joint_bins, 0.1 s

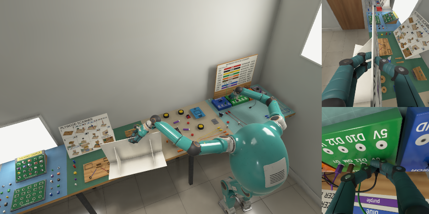R joints 85 59 -49 83 49 -79 -41, 706 -306 875, 54 -19 -82, 18 98 -11, 0, tips 0 -5 142, 12 -3 141, -12 14 147. L joints 80 135 -53 72 -103 73 -40, 286 850 1216, 15 77 -62, 98 -18 2, 0, tips 0 5 145, 12 -11 145, -12 -7 145. Torso joints 397. Base. Camera -686 892 2305, 72 -21 -66, -35 -93 -8

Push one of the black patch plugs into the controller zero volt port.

129 128 128 129 129 127 128 0 128 128 128 128 128 128 128 128 128 128 128 128 128 128 128 128 0 128 128 128 128 128 128 128 128 128 128 128 128 128
